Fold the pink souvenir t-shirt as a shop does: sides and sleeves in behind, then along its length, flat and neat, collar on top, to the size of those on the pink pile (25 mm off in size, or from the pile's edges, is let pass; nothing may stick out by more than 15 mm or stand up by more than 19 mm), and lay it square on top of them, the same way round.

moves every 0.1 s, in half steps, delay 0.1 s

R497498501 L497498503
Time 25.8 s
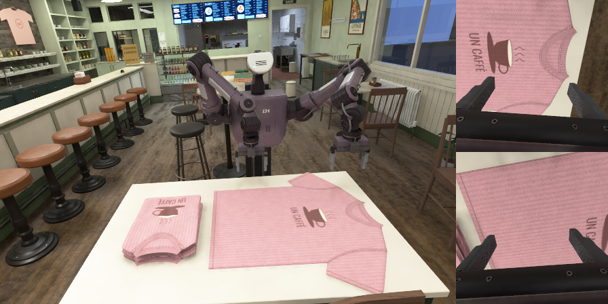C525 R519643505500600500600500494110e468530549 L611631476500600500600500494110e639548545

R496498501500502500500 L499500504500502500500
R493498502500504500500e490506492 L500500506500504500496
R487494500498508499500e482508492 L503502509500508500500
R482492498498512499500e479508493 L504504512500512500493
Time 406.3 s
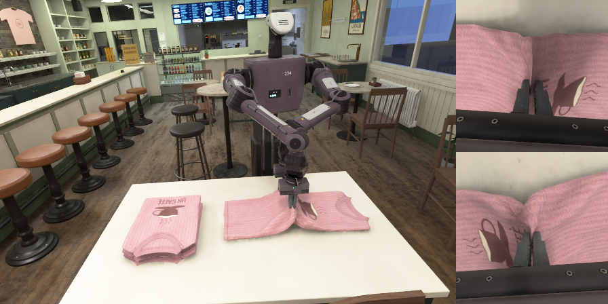C525 R556666467500600509400500499004e509561508 L556666495499600491600501501007e619578534

R499440504502502501500 L501438503e502450488
R501438504 L503440503e500440487
R501438503 L504440501e499446491
R501440503499500502500 L501438503500502500500e496442492
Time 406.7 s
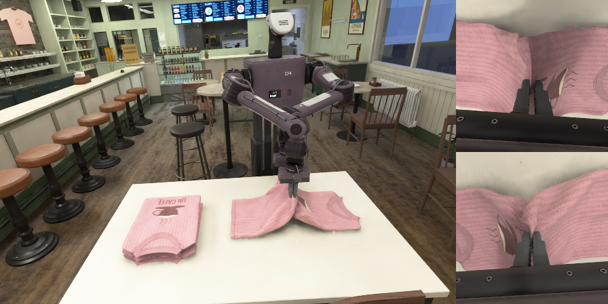C525 R556653467500600510400500500004e506554507 L556653495499600491600501501007e621567532

R501440503 L501438504
R501440504e506486502 L503440505e496434499
R501438503e504460506 L501438503e491420501
R501438504e508446509 L501438503e490426505
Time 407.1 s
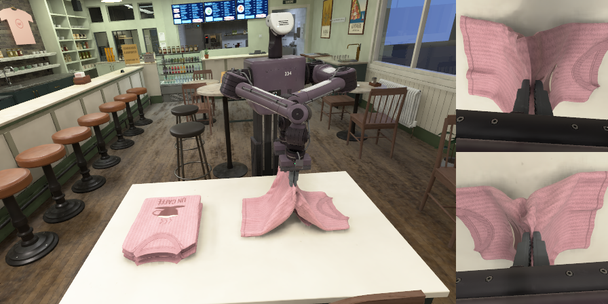C525 R556639467500600509400500500004e504547508 L556639495499600491600501500007e621554531

R501438504e508456509 L503440503e494442506
R501440504e508464509 L503440503e495446509
R501440503e511460510 L503440503e494448511
R501440503e513460513 L501440503e496458511
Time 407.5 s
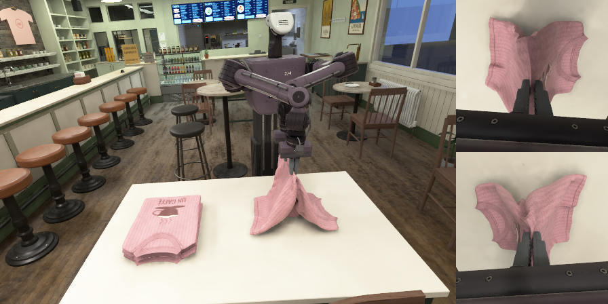C525 R556626467500600509400500500004e503536510 L556626495499600491600501500007e620539533

R501438503e515460513 L501438503e496458513
R501438503e516460516 L503438503e492454516
R501438504e516464516 L503438503e493458515
R503440505e518466516 L503440505e492460516
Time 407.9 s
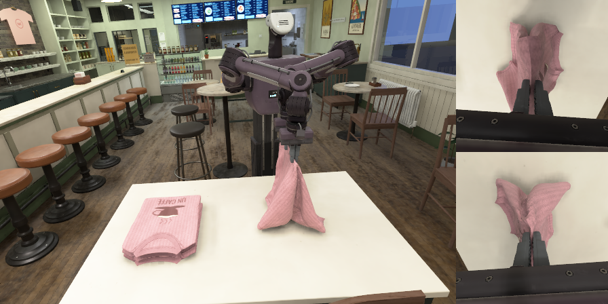C525 R556613467500600509400500500004e504526513 L556613495499600491600501501007e620528536

R501444503e520464517 L501442503e489456520
R501448503e520470515 L501448503e488464517
R501452503e517478512 L501454503e490468518
R501460503e519480513 L501460503e487468519
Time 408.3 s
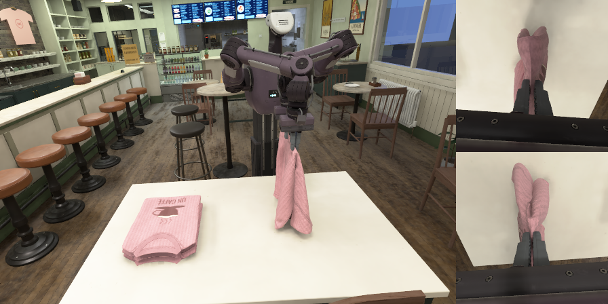C525 R556601467500600509400500500004e506518517 L556601495499600491600501500007e619519540

R501464503e520478515 L503464503e491476516
R501470504e517484512 L503470503e492486510
R501476504e515492507 L503476503
R501484504e511498504 L501484503
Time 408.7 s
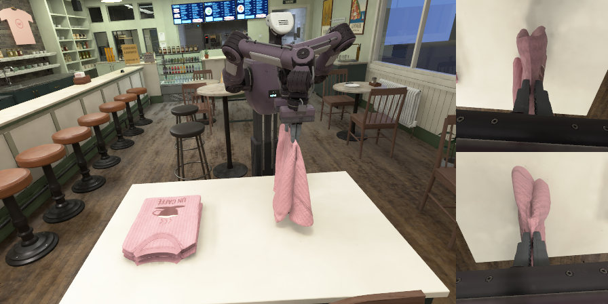C525 R556594467500600509400500500004e509513520 L556594495499600491600501500007e618513544

R501490503 L501490503
R501494503 L501494504
hold
hold
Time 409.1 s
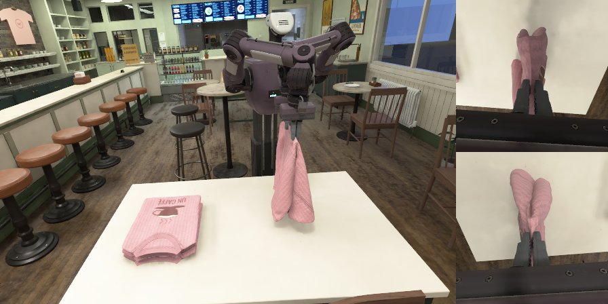C525 R556592466499600509400499500004e510512521 L556592495499600491600501500007e618512545

hold
hold
L501498503
hold
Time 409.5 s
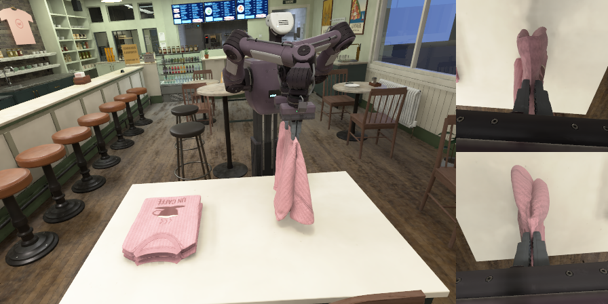C525 R556592467499600509400500500004e510512521 L556592495499600491600501500007e618512545

hold
hold
hold
hold
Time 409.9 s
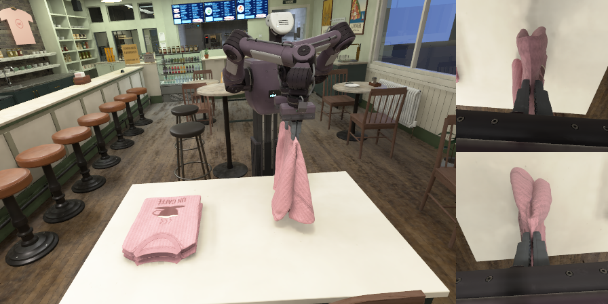C525 R556592467499600509400500500004e510512521 L556592495499600491600501500007e618512545

hold
hold
hold
hold
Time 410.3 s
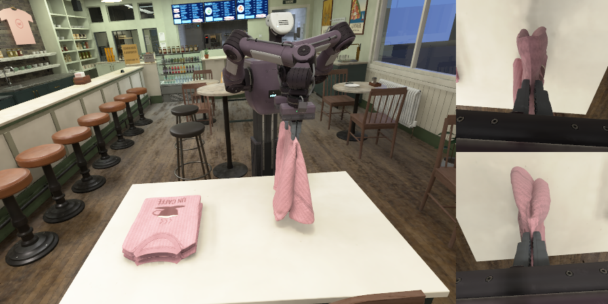C525 R556592467499600509400500500004e510512521 L556592495499600491600501500007e618512545

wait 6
R500496506499504497500 L501494503501502498500
R500492506499508497500 L502490501501506496500e483490507
R497492503499510497500 L504490501499510496500e484484511
R497494503499512497500 L508494501499512496500e490486511
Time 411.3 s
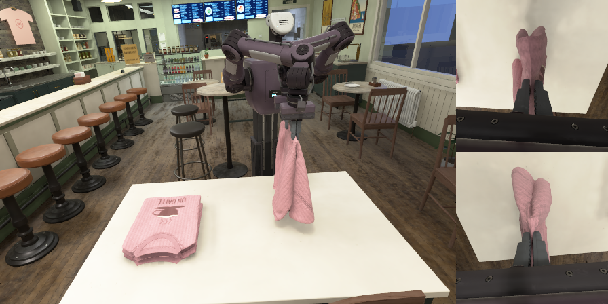C525 R556591467501600509400501503004e508512521 L557591494500600492600499498007e616511545

R497494503499516496500 L515494499499516496500e493490508
R497492501500520494500 L518492497499520496500
R496492499498522493500 L520490496500522494500
R496490499498526493500 L521490494499526491500
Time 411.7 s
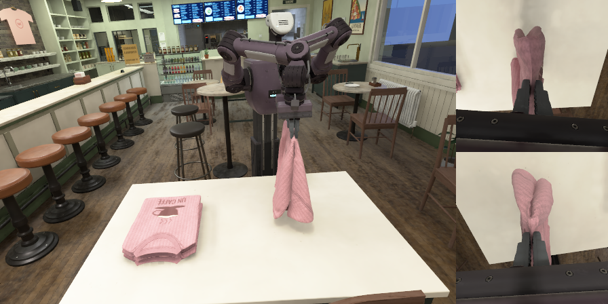C525 R555590466505600508401504514004e503512521 L559590494503600491599496486007e615508548

R496488499499530491500 L524488491497530491500
R496488499497532491500 L527488488497532491500
R499488497495532490500 L528488486497532491500
R501486498495532490500 L528486484495532490500
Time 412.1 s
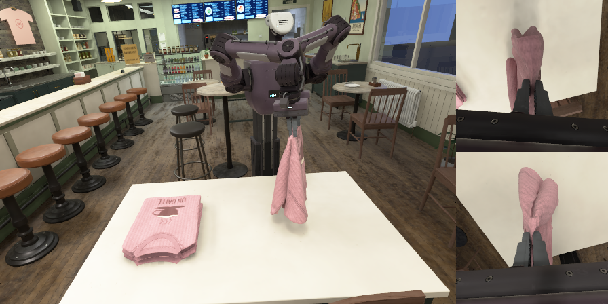C525 R554588465513599504407511535003e495514520 L564588491507599488593489465007e614505550

R503486497495532490500 L531486483493532489500
R506486496493532489500 L532486481493532489500
R508486494493530489500 L531488477492530491500
R509486492492530491500 L532488475492530491500
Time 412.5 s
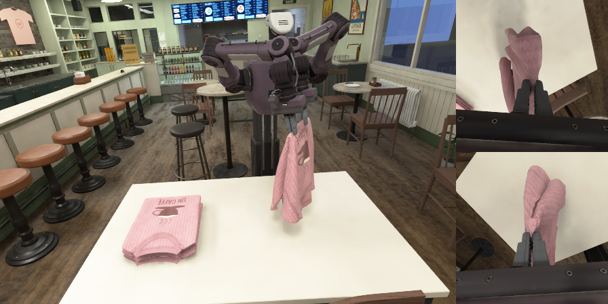C525 R554586464521598496420520556003e486516521 L570585486511598482581480444007e614502553

R511488491492530491500 L534486473492530491500
R513488494490530491500 L532486473490530491500
R513486494490530492500 L532486473490530492500
R512486496490530492500e495498503 L530486474490530492500
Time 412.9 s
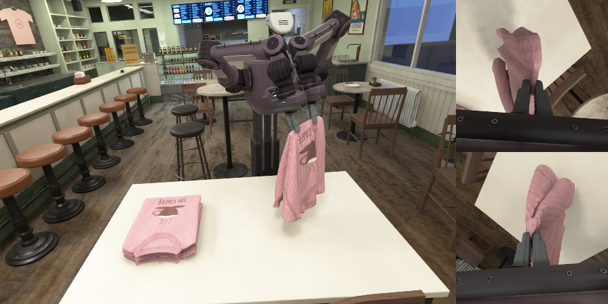C525 R556583461526595485436529571003e481518521 L577583479513596473565472429007e617500555

R514486496490530492500 L530486474490530492500
R514486496490528492500 L528488473489528494500
R513490498491526495500 L525490475491526495500
R511492499491524497500 L522490478491524495500
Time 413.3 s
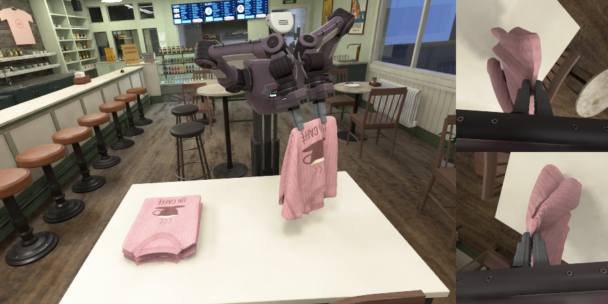C525 R559580460526592472455537581003e479518522 L583581473511593464546463419007e621498557

R511492499492522497500 L521490482491522497500
R510490501494518498500 L518492485492520497500
R509492503494514498500 L514494490494516498500
R508494503494512498500 L511494491494512498500
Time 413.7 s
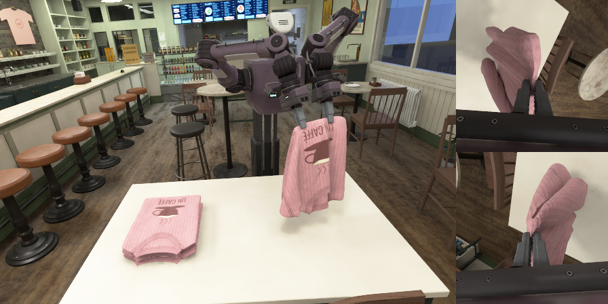C525 R561579459523590463470543585003e481518522 L587579468507590457530457415007e626498558

R506496502496508499500 L506494494496508499500
R504498501498506499500 L505496497498504499500
R501498503
hold
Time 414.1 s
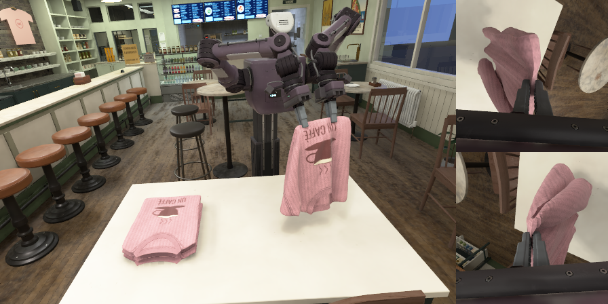C525 R562579458521589459476545586003e482517522 L588578466505589454524455414007e628498559

hold
hold
hold
L501498504500502500500
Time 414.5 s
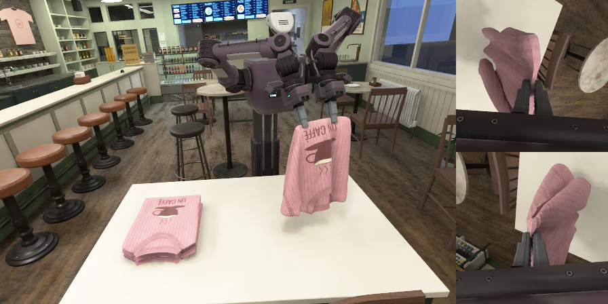C525 R562578458521589459476545586003e482517522 L588578466505589454524455414007e628498559

hold
L501498504
hold
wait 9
B501500492
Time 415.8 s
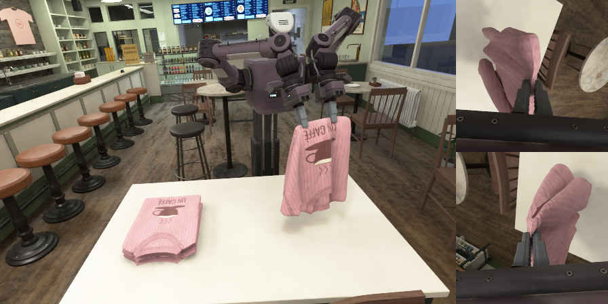C525 R562578458521589459476545586003e482517522 L588578466504589454524455414007e628498559

B504499477
B507498459
B509498446
B509498440
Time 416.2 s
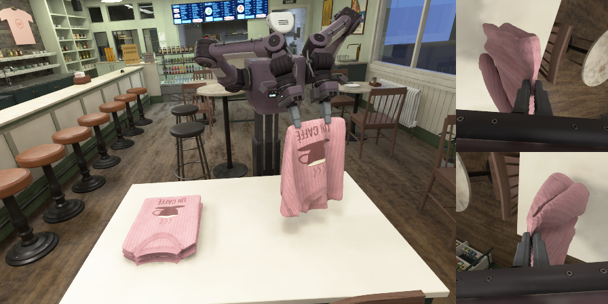C525 R553578457518589457482546587003e476517525 L580578463501589454518455413007e625498553

B509497442
B508498450
B506499464
B503499482
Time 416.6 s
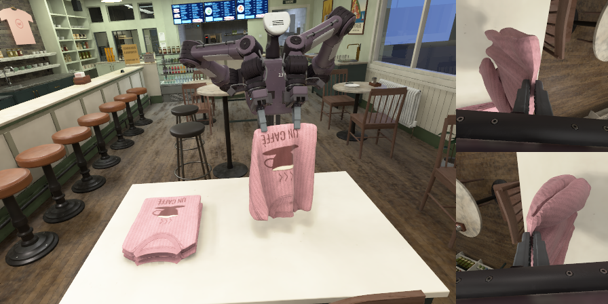C525 R524579456511589455498545589003e462517537 L552579456494589455503455411007e613498538

hold
hold
hold
hold
